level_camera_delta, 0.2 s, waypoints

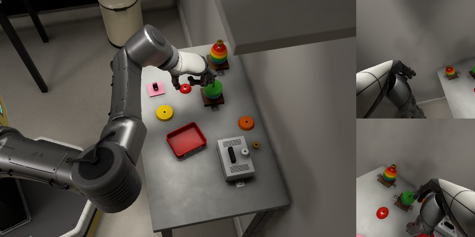R 25 847 608, 2 100 1, 98 -2 18, 63, tips 12 11 134, 25 90 135, 7 91 135, -11 44 71. L -77 656 851, 0 100 0, -88 0 -47, 104, tips 9 10 133, 25 -112 135, 7 -113 135, -11 -113 131. Base. Camera 969, -1 87 50, 100 1 0

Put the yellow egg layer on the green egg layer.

R460534484500500501499t500501500i500500500m500500500r500500500 L500500500500500500500 B500500500
